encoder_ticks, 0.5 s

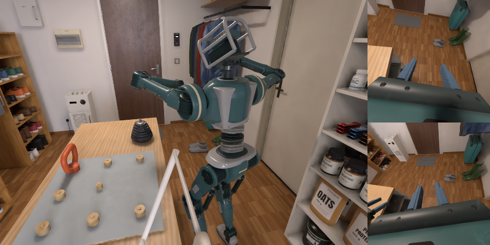R joints 132 82 -98 132 -106 75 54, 444 -311 374, 82 1 -57, 0 -100 -1, 30. L joints 107 28 -109 115 -128 53 77, 510 -2 195, 64 -36 -68, -48 -87 0, 60. Torso joints 425. Base. Camera -662 685 632, 77 -48 -42, -53 -85 -1
3549,2977,933,3555,843,2906,2658,30,3267,2365,806,3353,593,2650,2920,60,425,0,0,2048

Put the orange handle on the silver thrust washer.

3550,2976,934,3554,844,2907,2657,30,3360,2623,736,3481,764,2624,2717,60,424,0,0,2048
